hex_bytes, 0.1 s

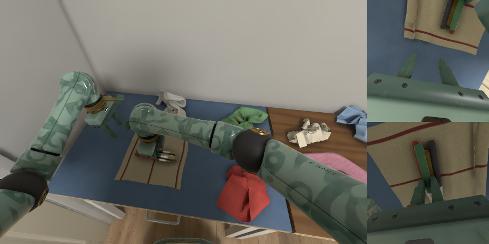R -109 570 295, -1 100 0, 19 0 98, 14. L -253 518 371, 21 98 -3, -16 0 -99, 50. Base. Head 0 52. Camera 1383, 0 79 62, 100 0 0

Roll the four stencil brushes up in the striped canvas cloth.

80380180A800800800E828008008008008008008B9800800800800800
